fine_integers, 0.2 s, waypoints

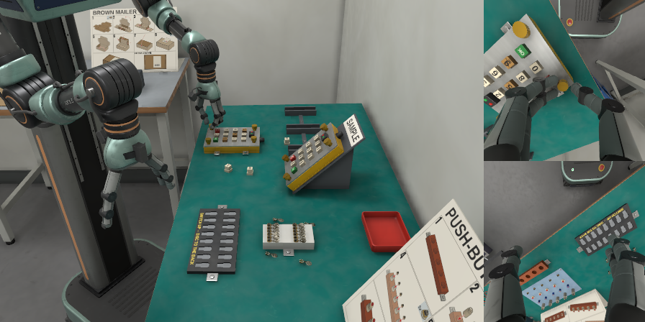R 475 -204 202, 0 0 -100, 0 100 0, 126, tips 0 -75 146, 12 74 147, -12 74 147. L 182 328 58, 0 0 -100, -100 4 0, 19, tips 0 19 146, 12 -18 147, -12 -17 147. Base. Camera 1030 -571 679, -53 66 -54, 80 61 -4
47544,-20382,20174,-2,-31394,10,12610,0,-7490,14558,1151,7364,14674,-1151,7364,14674,18161,32825,5808,21795,-22617,20,1888,0,1864,14574,1152,-1763,14679,-1151,-1704,14670,0,0,0

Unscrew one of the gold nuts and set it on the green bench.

47544,-20374,20177,-1,-31405,2,12610,0,-7487,14560,1152,7360,14675,-1151,7360,14675,18123,32927,5724,15668,-27204,16,1902,0,1874,14571,1151,-1775,14674,-1151,-1630,14671,-21,6,-2
